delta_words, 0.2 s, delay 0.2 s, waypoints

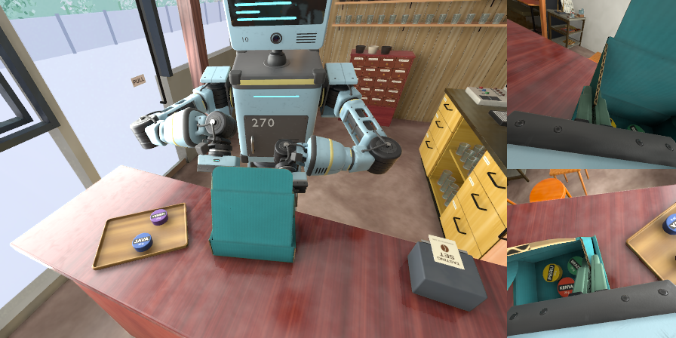R -120 456 460, -9 78 -62, -98 3 18, 2. L 83 481 422, -2 32 -95, -100 -4 0, 2. Base. Camera 612, -2 61 79, 100 4 0

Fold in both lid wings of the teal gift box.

R down 22 away 19 tipnear 13 ccw 2 tipleft 2 close 2 L right 2 down 18 away 12 tipnear 13 cw 2 tipright 1 close 2 B500500500
